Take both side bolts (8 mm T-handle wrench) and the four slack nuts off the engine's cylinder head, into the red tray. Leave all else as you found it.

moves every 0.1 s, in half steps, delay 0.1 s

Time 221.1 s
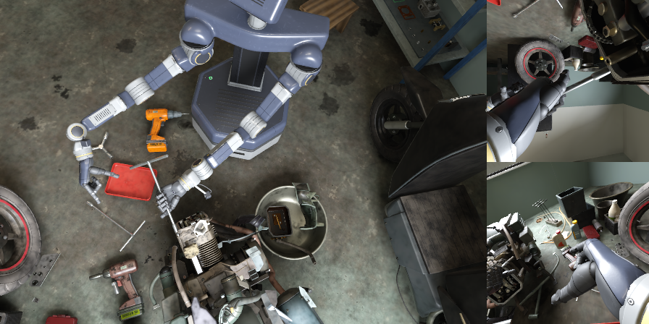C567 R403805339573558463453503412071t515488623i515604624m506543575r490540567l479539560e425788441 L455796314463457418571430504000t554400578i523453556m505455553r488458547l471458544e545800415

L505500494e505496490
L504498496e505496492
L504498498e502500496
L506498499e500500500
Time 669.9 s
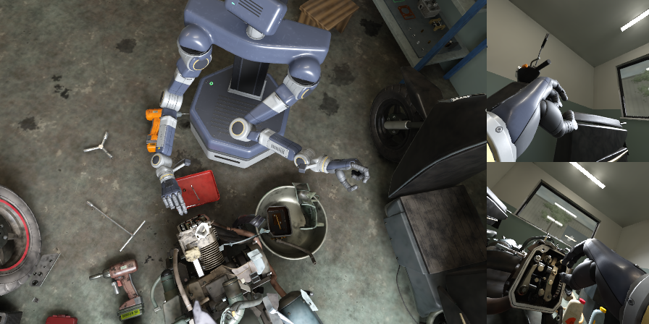C567 R475820323539543419506411456016t515531625i523562626m506563625r490540566l478539559e453819451 L628741329557496418460586468012t518472606i517434608m506457574r490460566l478461560e533797406

R510508479521522458500
R510508483518520462500
R509506489513516471500
R507504493510512481500
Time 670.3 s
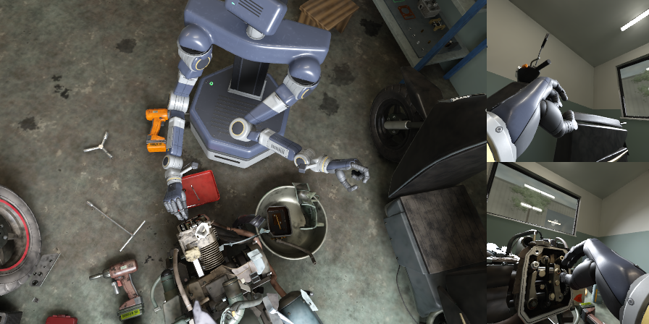C567 R477823319539543419473421445016t515531625i523562626m506563625r490540566l478539559e461821451 L628741329557496418460586468012t518472606i517434608m506457574r490460566l478461560e533797406

R502502496505506490500
R500500498502502496500
R500498500500502498500
hold
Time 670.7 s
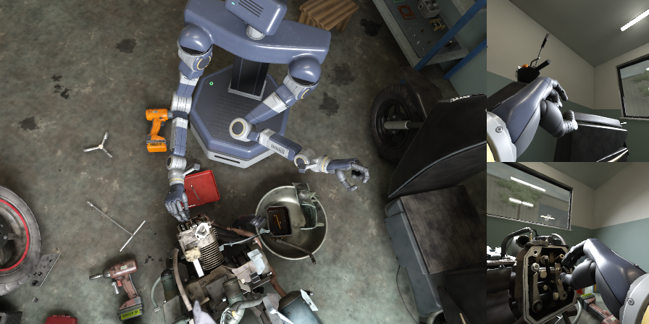C567 R478823318539544419465426443016t515531625i523562626m506563625r490540566l478539559e464822451 L628741329557496418460586468012t518472606i517434608m506457574r490460566l478461560e533797406

hold
hold
R503502492m500499500
R506506487
